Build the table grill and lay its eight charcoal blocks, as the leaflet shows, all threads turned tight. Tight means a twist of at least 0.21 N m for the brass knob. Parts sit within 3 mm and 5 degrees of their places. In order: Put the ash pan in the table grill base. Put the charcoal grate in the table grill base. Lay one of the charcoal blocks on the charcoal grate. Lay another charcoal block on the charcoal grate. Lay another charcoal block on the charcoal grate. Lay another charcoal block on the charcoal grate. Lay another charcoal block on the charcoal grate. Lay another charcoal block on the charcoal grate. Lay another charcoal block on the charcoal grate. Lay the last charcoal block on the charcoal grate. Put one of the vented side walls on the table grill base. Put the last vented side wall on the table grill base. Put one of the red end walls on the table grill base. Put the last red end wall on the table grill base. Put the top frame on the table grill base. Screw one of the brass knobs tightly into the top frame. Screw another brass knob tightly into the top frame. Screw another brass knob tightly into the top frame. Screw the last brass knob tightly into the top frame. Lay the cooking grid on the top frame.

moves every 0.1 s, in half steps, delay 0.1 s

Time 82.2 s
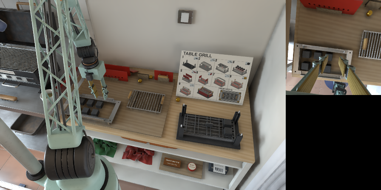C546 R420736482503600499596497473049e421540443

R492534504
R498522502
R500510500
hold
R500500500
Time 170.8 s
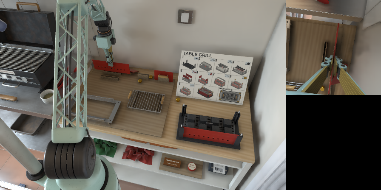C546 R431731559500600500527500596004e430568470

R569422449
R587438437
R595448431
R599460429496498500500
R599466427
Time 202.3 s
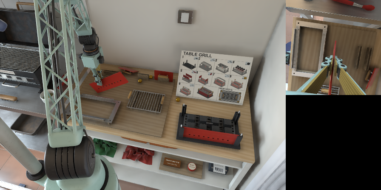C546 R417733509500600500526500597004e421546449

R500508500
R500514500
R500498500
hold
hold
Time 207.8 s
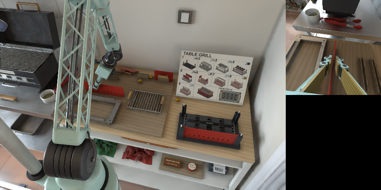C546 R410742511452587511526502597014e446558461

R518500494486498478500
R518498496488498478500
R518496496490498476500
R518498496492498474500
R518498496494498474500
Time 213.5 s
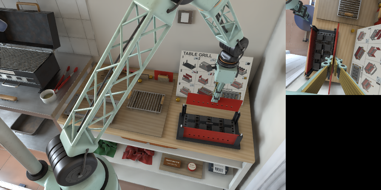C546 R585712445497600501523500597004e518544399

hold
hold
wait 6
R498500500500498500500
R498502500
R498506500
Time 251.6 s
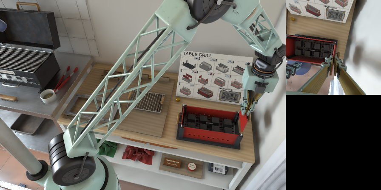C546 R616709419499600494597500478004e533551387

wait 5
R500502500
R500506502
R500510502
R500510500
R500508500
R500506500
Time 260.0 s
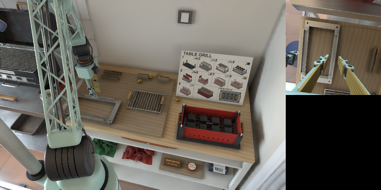C546 R411740493502600499526500596042e415546449

R500510502
hold
R500500500
hold
R500504500
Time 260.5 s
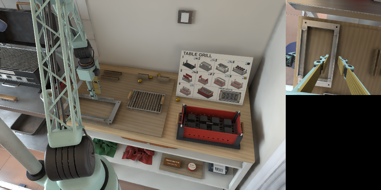C546 R411743493500600500527500596042e416548451

R500520500
R498538498
R498544500
R500538498
R500526500
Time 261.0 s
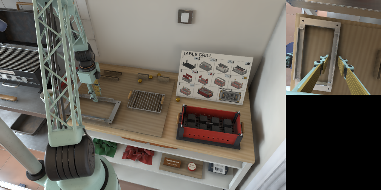C546 R411750493500600499527501596042e415553456

R500518500
R500508500
hold
hold
R500500500500500500460
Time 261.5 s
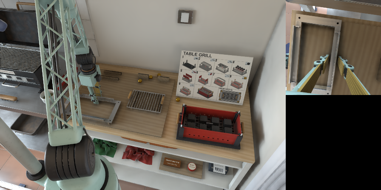C546 R411754493500600500527500596042e415556459

R500500500500500500460
R500500500500500500460
R500500500500500500461
hold
hold
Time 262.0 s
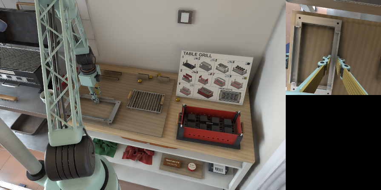C546 R411754493500600500527500596022e415556459

hold
hold
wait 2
R500490500
R500478500
R500466498
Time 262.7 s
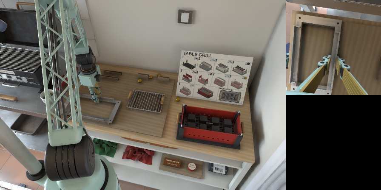C546 R411753493500600500527500596022e415556459

R500462498
R500460500
R500464500
R500480500
hold
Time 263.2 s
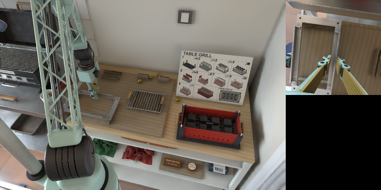C546 R411744493500600501527499596022e415549452

hold
hold
R502484500
R506470498
R518458492496500502500
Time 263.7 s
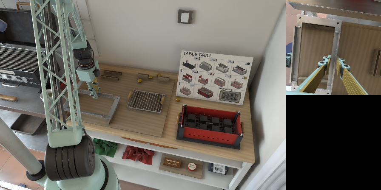C546 R411743493500600501527499596022e416548451

R532454490
R550450485
R566450479498500500500
R580456475
R586460475
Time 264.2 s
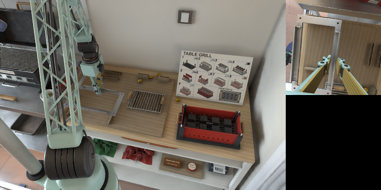C546 R421731489499600501526500597022e424539441

R590466473
R592470471
R592476471
R592478471496500496500
R592480471
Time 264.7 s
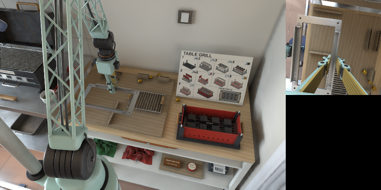C546 R445723482498600501526499597022e440532431

R594482471
R594484471496500498500
R594486471
R596486471
R594488471
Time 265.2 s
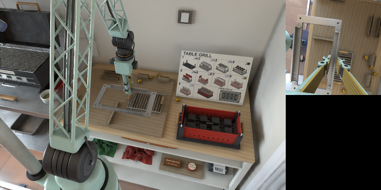C546 R470718475498600501525500597022e455529423

R594490471496500496500
R596492471
R596492471
R594492471
R594492471494500496500
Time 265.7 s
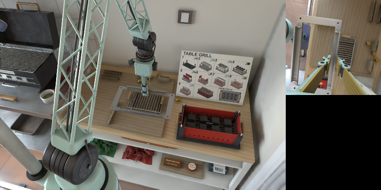C546 R496716467498600500524500597022e469528416

R596494471
R596496473
R596498471
R596496471
R596498471
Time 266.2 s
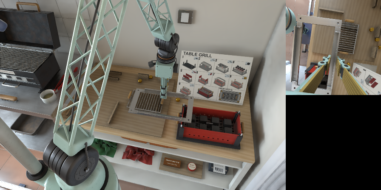C546 R521715460498600499524501597022e483530411

R596498471
R596500471496498496500
R598500471
R598502471
R596504471
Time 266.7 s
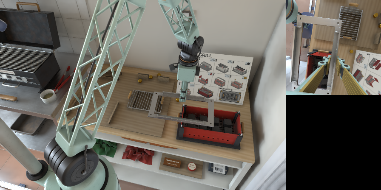C546 R546715452499600499523501597022e497534405

R594504471
R596504471
R594508473
R588510475
R580510477
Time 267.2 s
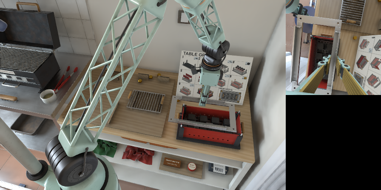C546 R572716444499600499523501597022e512541401

R568512481
R558512483
R546514489
R536514490
R522514494
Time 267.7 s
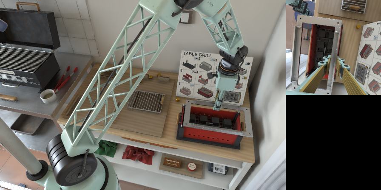C546 R589720439499600499523501597022e522547399

R512510498
R504504500
hold
hold
hold
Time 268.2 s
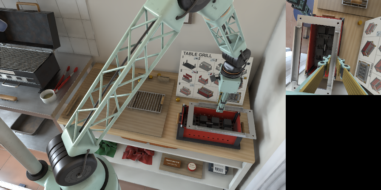C546 R592723438501600499523501597022e525549399

R500496500496498502500
hold
hold
hold
hold
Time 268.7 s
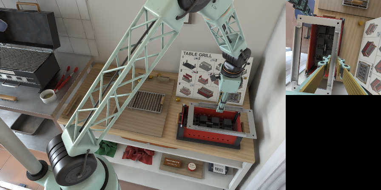C546 R592722438500600498522502597022e525550399

R490502508
R482506518
R476510524
R472510524
R472512522
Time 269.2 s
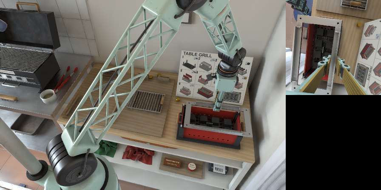C546 R588724442500600498522502597022e524550402

R476512522
R486512516
R490510508496500502500
hold
hold
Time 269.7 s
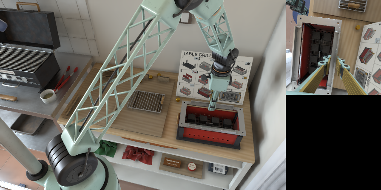C546 R583728446500600497522503597022e523551406

R500496500
hold
hold
R500500500
R500504500
R500506500
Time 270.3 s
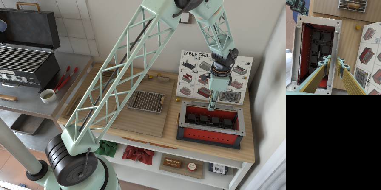C546 R583728446500600497522503597022e523551406

R500504500
R500504500
R500504500
R498504500
R498504500
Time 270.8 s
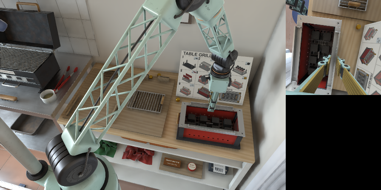C546 R584730446500600497522503597022e524553407

hold
hold
hold
R500504500
R500510498
R500510500
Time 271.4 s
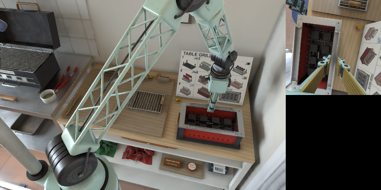C546 R583732446500600497522503597022e524553408

R500506500
R500502500
R500502500
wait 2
R500498500498500500500
hold
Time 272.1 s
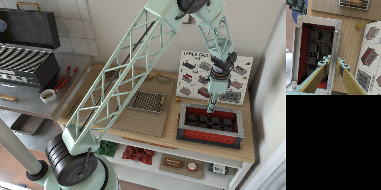C546 R583733446500600496522504597022e525555408

hold
hold
R500500500500500500520
hold
hold
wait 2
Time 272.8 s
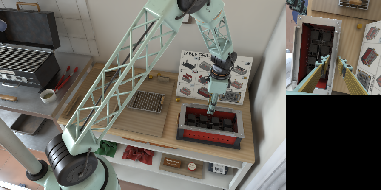C546 R583733446500600496522504597042e525555408

hold
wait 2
R500480500502500500500
R500462500
R496452502502502498500
R490460512500506500497
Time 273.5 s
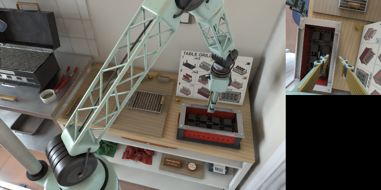C546 R583728446500600497523503597042e523552407

R472470530500522500500
R455478549500538500500
R439488565502552502500
R431496573502560502500
R429506575502564502500
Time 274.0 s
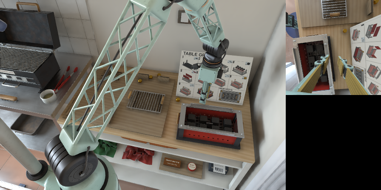C546 R572721458500600498552501585039e514547410

R427514577502564500500
R429524577504566500500
R427534577504564500500
R431550573504558502500
R439564567504550502500
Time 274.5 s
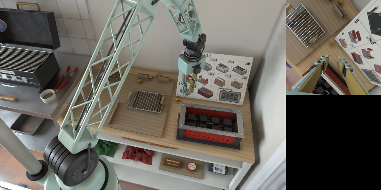C546 R553727478501600499591500541039e505549423

R455574549504534502500
R474572530504518500500
R488560514
R496546504
R500530500
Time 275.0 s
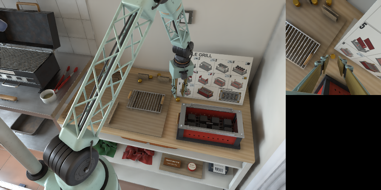C546 R544745487501600499598499520039e504560438

R500520500
hold
hold
hold
hold
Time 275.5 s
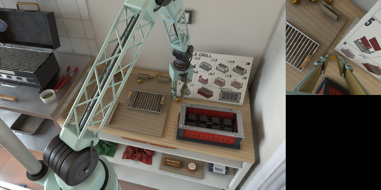C546 R544748488500600501598499520039e506563439

R498514500
R498526500
R498530502
R498522500
R500516500
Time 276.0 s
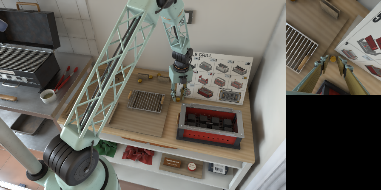C546 R544753488500600500598500521039e507566441

R500512500
R500506500
hold
hold
R500498500500500500461
hold
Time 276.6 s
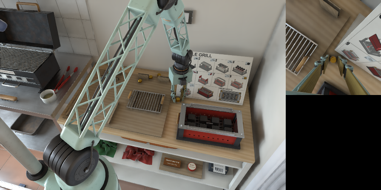C546 R544755488500600501598499521039e508567442

R500500500
hold
hold
hold
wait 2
R500476500
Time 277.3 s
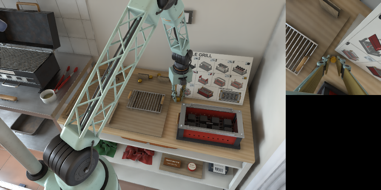C546 R544755488500600501598500521027e508567442

R500450498
R498418494500496502500
R500402488500488502500
R498394476498468502500
R498400464498450500500
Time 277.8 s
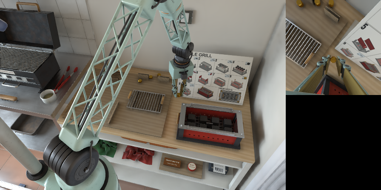C546 R544740486501600502597499524027e503556434

R499418458496436500500
R497436454496430502500
R499454454496426502500
R499464454498426502500
R499472454498428500500
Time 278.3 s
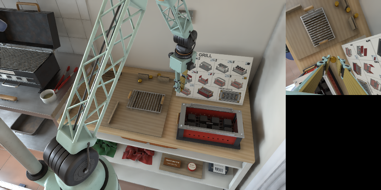C546 R543719475500600501568499574027e496541420

R497478454498428500500
R497486454498428500500
R499492454498428500500
R499498454498428500500
R497502456498432500500
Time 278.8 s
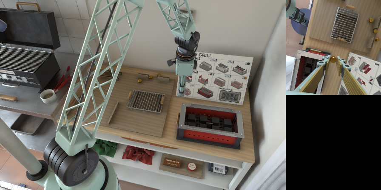C546 R543714463500600502506498600027e494535410

R497510458498440500500
R498514466498450500500
R498520472498464500500
R498524478498478500500
R498522486498490500500
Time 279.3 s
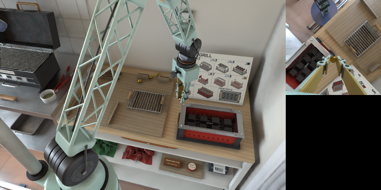C546 R542717453499600501456499590027e496534407

R500516494
hold
R500502500
hold
hold
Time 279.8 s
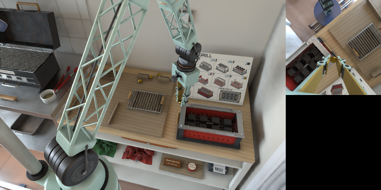C546 R542721451499600500453499588027e498536408

hold
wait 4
R510504506
R520506512500498500500
R522510512
R518510508
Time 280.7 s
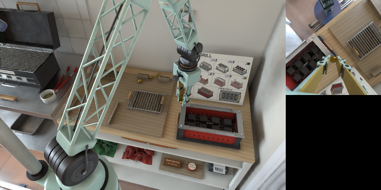C546 R545722453499600500452500588027e499537409

R512510506
R506508504
R502504502
hold
hold
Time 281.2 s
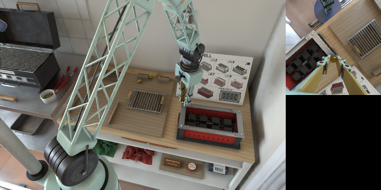C546 R547724454499600500452499588027e502539410

hold
R500502500
R500504500
R500506500
R500506500
R500506500
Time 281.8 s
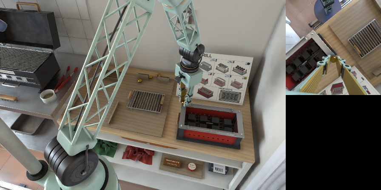C546 R547725454499600500452500588027e502540411

R500508500
R500500500
hold
hold
hold
